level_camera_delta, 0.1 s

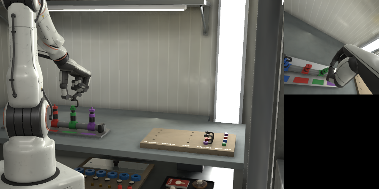R -294 330 1572, 0 100 -1, 56 0 83, 0, tips 25 51 155, 26 80 157, 9 64 89, -14 61 79, -31 59 72. Base. Camera 472, 0 19 98, 100 -1 0

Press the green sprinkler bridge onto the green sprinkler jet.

R500501500500500500502t500498500i500502500m500500500r500500500l501500500 B500500500
